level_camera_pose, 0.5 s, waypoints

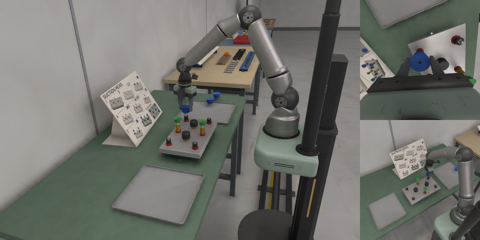R 2 565 1307, 0 100 0, 83 0 -56, 50. Base. Camera 700, -2 44 90, 100 5 0
R500641577500600500583500444050 B500500500

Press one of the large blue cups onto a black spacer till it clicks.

R500644577500600500583500444040
